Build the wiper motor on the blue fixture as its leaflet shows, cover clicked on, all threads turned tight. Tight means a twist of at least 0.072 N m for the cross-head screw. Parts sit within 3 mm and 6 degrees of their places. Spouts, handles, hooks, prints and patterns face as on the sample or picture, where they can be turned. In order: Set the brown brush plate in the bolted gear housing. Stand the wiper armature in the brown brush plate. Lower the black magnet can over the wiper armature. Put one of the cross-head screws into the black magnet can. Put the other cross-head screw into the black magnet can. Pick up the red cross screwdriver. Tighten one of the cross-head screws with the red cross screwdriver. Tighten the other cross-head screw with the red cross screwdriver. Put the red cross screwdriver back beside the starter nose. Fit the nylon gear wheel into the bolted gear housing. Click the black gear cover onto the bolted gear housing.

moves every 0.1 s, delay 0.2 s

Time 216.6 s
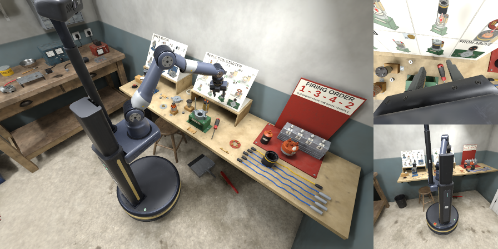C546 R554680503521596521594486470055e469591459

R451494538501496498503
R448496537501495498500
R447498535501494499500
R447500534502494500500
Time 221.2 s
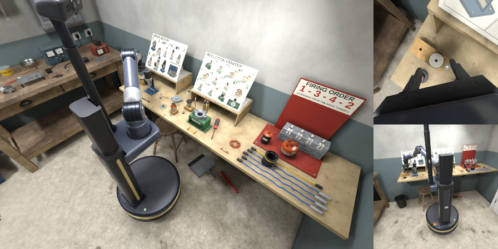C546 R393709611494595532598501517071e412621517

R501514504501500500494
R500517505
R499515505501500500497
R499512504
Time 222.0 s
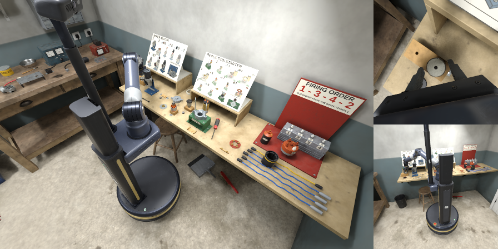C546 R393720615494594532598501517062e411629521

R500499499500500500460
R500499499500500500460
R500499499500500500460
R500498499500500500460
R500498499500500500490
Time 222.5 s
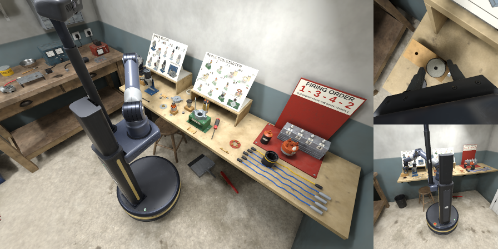C546 R393720615494594532598501517053e411629521

R501499499500500500490
R501499499500500500490
hold
hold
hold
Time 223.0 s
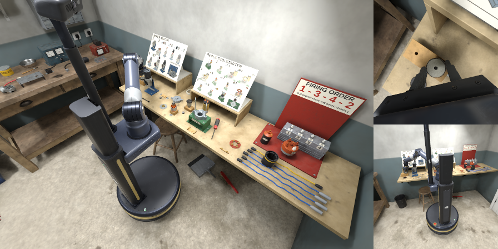C546 R393720615494595532598501517048e411629521

hold
R500493498
R500486498
R500478499
R500473499
R500464499
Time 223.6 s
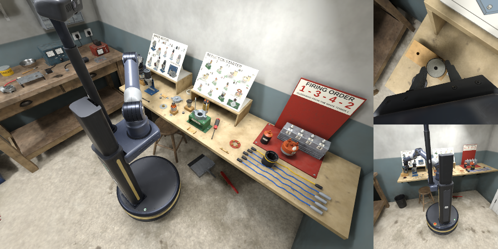C546 R393716615494595532598501517048e411627520

R500456498500500499500
R499455494500498496500
R498458487500496492500
R498467478500493486500
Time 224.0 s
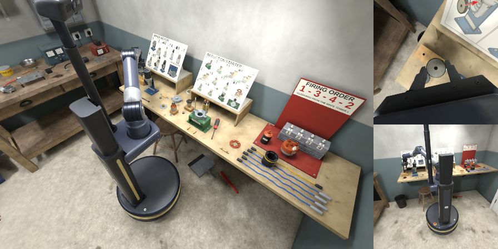C546 R393697614496595532598498519048e411619515

R497474469500491481500
R495486462500488476500
R494495457501485472500
R493502456501483471500
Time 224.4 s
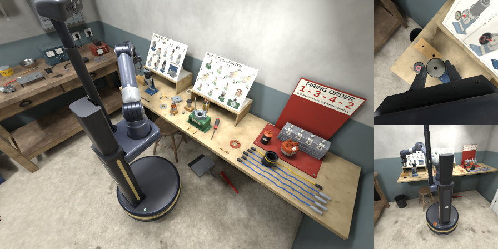C546 R391686602517593534590472532048e405607505

R493506456501482471500
R493510457501483472500
R493512459501483473500
R495515459501483472500
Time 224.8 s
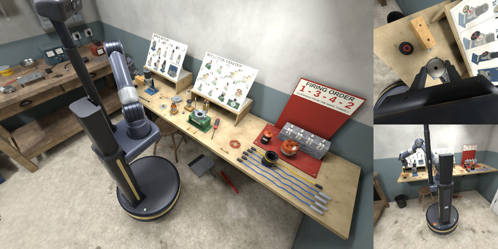C546 R389689583545578544559437551048e397599494

R497518460502482472500
R498520462502480472500
R500519465501478473500
R503517471501477474500
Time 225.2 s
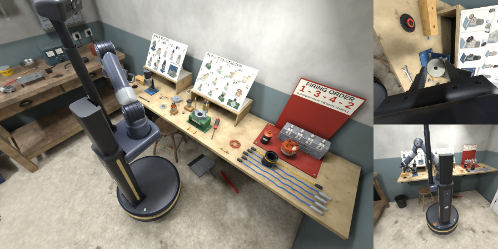C546 R388696566558553562511420559048e387600488

R507516477501477475500
R513513491502480478500
R519511503502484482500
R523508513501489488500
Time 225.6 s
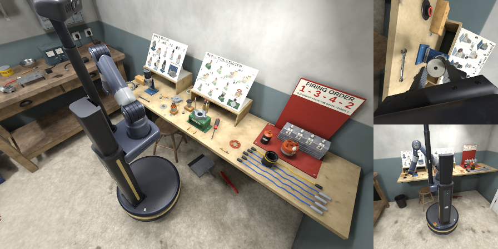C546 R390703557549530582461424552048e380605490

R524505519500493493500
R521502519500497496500
R516500516
R511499512
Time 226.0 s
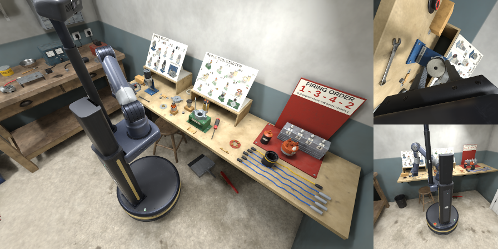C546 R400706565543523587446430546048e385610499

R508499508
R505499504
hold
hold
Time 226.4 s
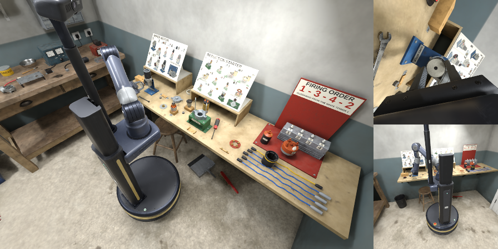C546 R403706569543523587445430546048e389610501

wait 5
R501500500
R502500501
R503500502
R503500503501499500500
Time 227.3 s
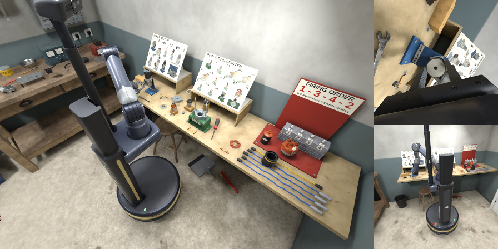C546 R404706569543523587446430546048e389610502

R504500504
R505499505
R506499505
R505499504
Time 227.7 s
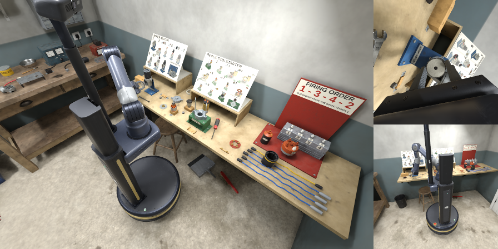C546 R405706571542522588445429545048e391611503

R504499503
hold
hold
R501500500
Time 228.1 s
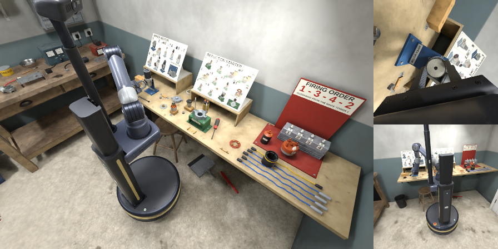C546 R407706573542522588445429545048e392611504

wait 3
R502499500
R503499502
R506499505
R508499508
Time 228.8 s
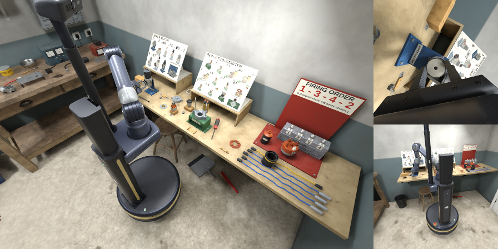C546 R407706573542523588445429545048e392611504

R511499512
R512499513
R511499513
R511499512
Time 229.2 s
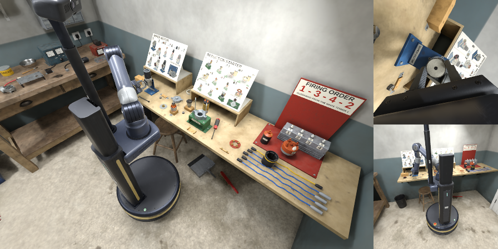C546 R407706574541523588445430545049e393611504

hold
hold
hold
R509499510
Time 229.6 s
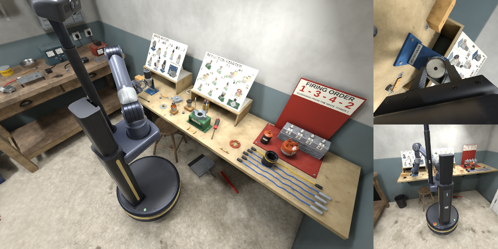C546 R408706574541523588445430545048e394611504

R507499508
R505499505
R503499502
R501499499
R500499497
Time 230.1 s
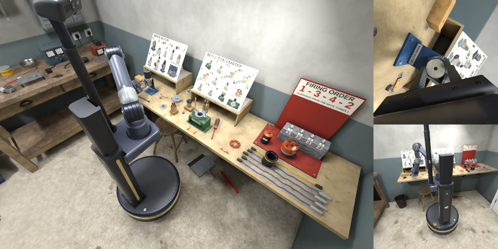C546 R408706574542523588445429545048e393611504

R498500496
hold
hold
hold
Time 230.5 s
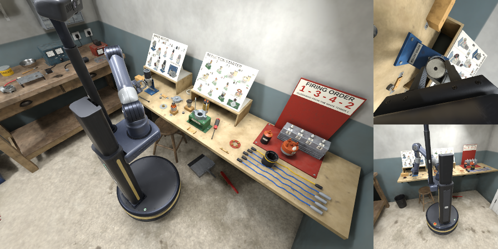C546 R407706573542522588445429545048e392611504

hold
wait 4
R501499500
R502499501
R503499502
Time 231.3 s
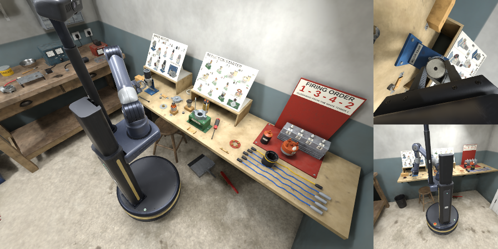C546 R407706573542522588445429545048e392611504

R503499502
R503499502
R502499501
R502499500
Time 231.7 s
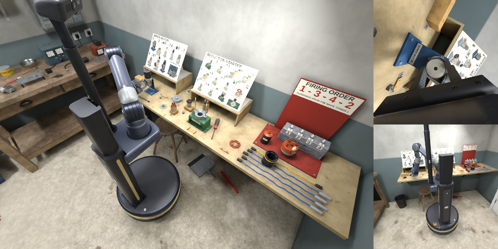C546 R408706574542522588445429545048e393611505

R501499500
hold
hold
hold
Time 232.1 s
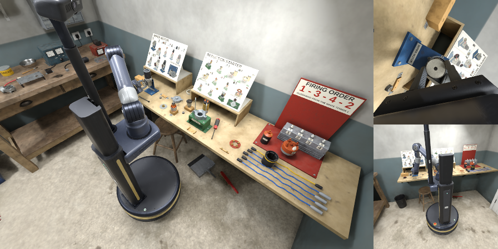C546 R408706575542522588445429545048e394611505

R501499500
R502499501
R504499502
R505499504
R505500504
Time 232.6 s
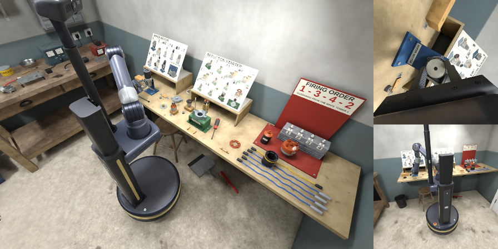C546 R409706576542522588445429545048e394611505

R504500503
hold
hold
hold
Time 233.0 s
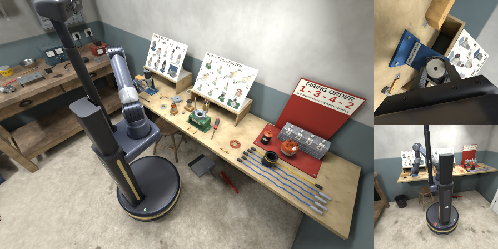C546 R410706577542522588445429545048e395612506

R500499500500500500510
R501499500500500500508
hold
hold
R501499499
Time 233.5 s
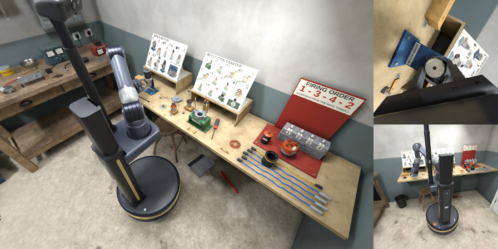C546 R410706577542523588445429545056e396611506

R500499498
R498499497
R496500494
R495500492
R495499492
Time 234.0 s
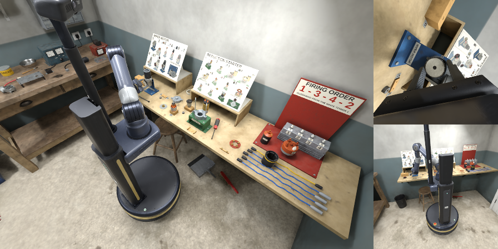C546 R410706576542523588445429545056e395611505

R496499494
hold
R500500500500500500469
R500500501
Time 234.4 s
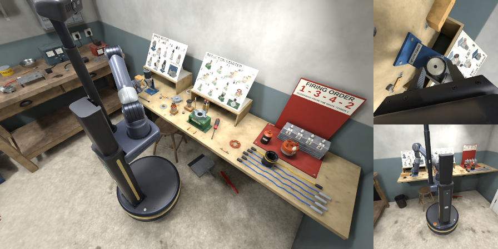C546 R407706574542523588445429545056e393611504

R501500502500500500463
R502500503
R504500505
R506500506
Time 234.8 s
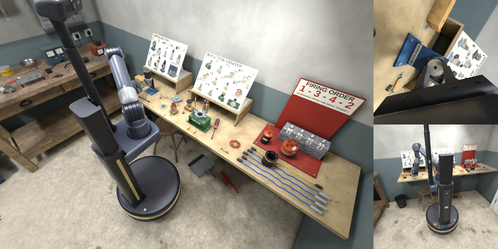C546 R408706575543523588445429545024e393612505

R507499506
R506499505
R505499505
R504500504
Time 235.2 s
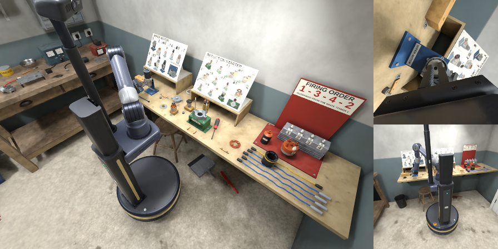C546 R410706578543523588445429545014e395612506

hold
R502500500
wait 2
R498499495
R493499490
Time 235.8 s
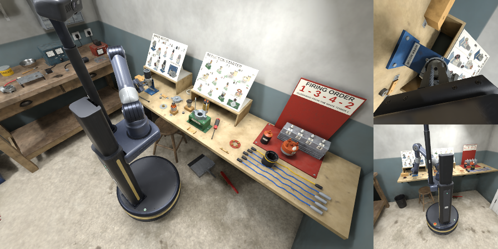C546 R411706579542523588445429545014e396612507

R485499482
R478499475500501502504
R473498472499505507500
R472497476498510513505
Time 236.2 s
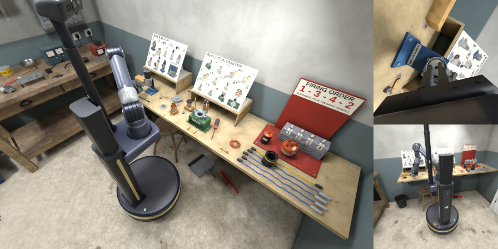C546 R406706573543523588445429545014e390611503

R475496484496515519500
R479496493495518523506
R483496501495519526500
R485495508495519528504
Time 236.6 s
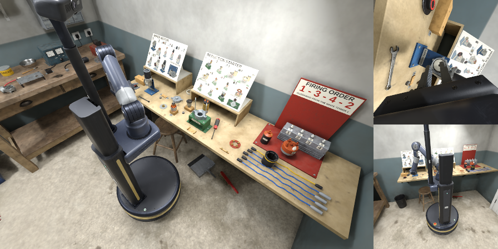C546 R395705564550537578472422556027e385605493

R487495512495519529500
R489496515495519529506
R491495517495518528500
R493496517495517528505
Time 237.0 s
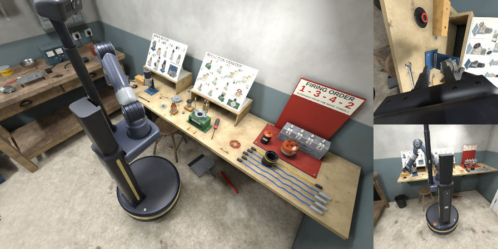C546 R388704568549564559523426563037e390600491

R493497518496517528500
R492498520496517528504
R490503522496517528500
R489508525496516529500
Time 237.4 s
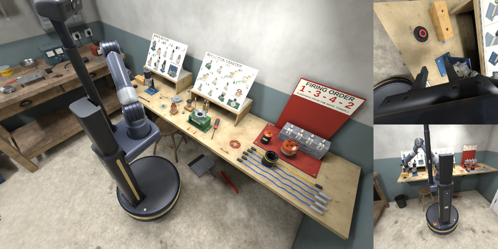C546 R384703576530585542566449555047e397599494

R489517527496516527500
R489524529497515525500
R491529524498511518500
R495530518499506511500
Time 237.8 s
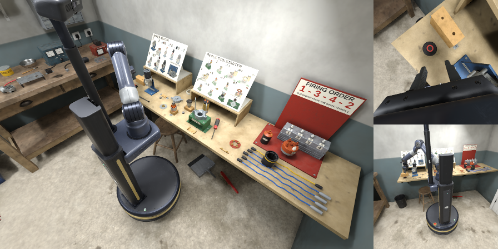C546 R378708588501595532592486537048e402607505

R497523510499503505500
R498514505
R499506501
R500502499
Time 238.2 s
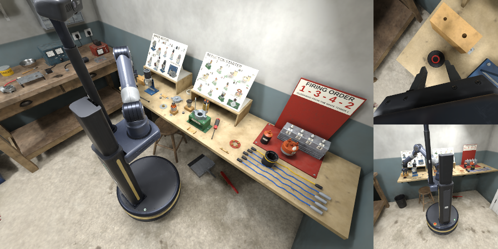C546 R375720596490595531596501529048e403616512

hold
hold
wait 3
R500501500
R500504501
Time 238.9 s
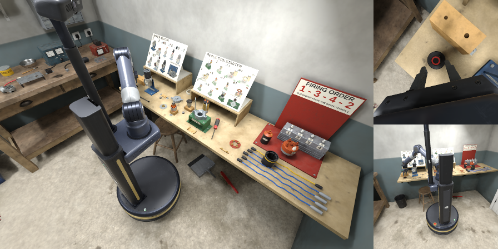C546 R375721596490595531596501529048e403617512

R499509503
R499515505501499500497
R498517505
R498516505
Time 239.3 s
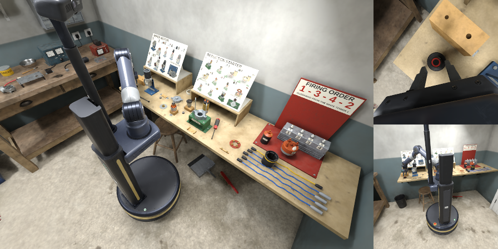C546 R375725597490595531596500529044e402620514

R499512504
R500508502
R500503501
hold
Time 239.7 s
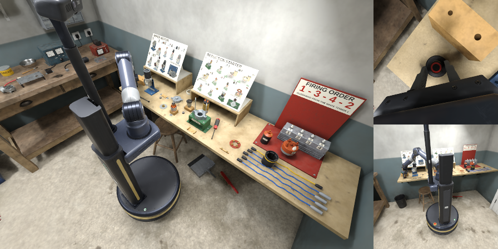C546 R374731600490594531595500530045e401625517

hold
R500499498500500500460
R500499499500500500460
R500499499500500500461
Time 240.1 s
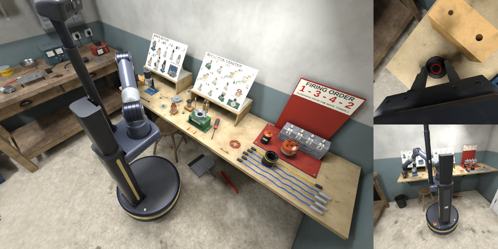C546 R374731600490594531596500530039e401625517

R501499499
hold
hold
hold
R500492499
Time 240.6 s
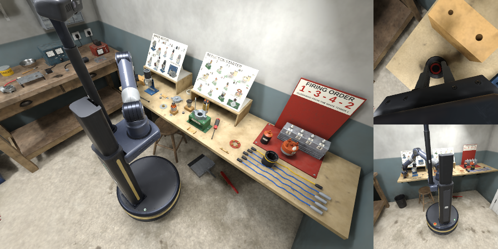C546 R374731600490595531595500530030e401625517

R500483498500500499500
R502471493501497495500
R504461487502493489500
R507461478503489481500
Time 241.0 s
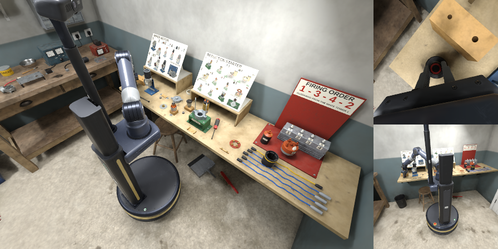C546 R374725599493595532595497532030e401621514

R510468472503486474500
R511477469503484470500
R511485468504483470500
R510491469504483470500
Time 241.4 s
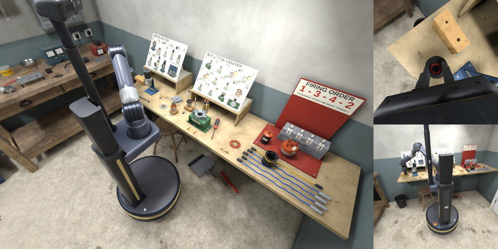C546 R379711588519591537579463549030e396608503

R510494470504483470500
R511496470504482470500
R512497469505481470500
R512498472505480470500
